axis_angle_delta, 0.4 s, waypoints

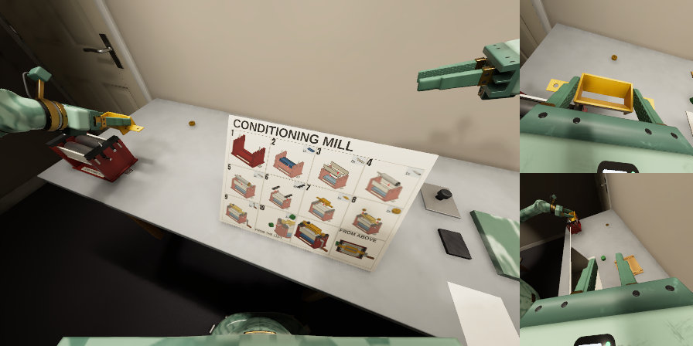R 526 -316 348, 45 81 -38, 87 -49 0, 34. L 637 443 193, 78 -25 -57, -31 -95 -1, 91. Base. Head 0 50. Camera 178 0 487, 64 0 -77, 0 -100 0

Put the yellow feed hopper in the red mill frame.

right position: 0.0 0.0 0.0
left position: -6.4 14.8 0.1; rotation: 0.67 -0.31 0.67 0.1; gripper: 8.1
base: 0.0 0.0 0.0
head: 0.0 -0.1
